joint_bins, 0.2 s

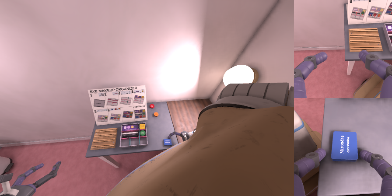R joints -33 50 -32 76 -5 30 102, 134 -338 13, 50 58 -64, 76 -65 0, 56, tips 0 -37 146, 0 36 146. L joints 9 57 -32 129 -34 -35 158, 389 215 260, 62 -44 -64, -58 -82 0, 52, tips 0 34 146, 0 -34 146. Torso joints 666. Base. Head -41 48. Camera 71 -52 754, 50 -44 -74, -66 -75 0

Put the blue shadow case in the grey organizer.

128 128 128 128 128 128 128 94 128 130 128 128 126 128 128 128 128 128 128 128 128 105 128 128 128 128 128 128 128 128 128 128 128 128
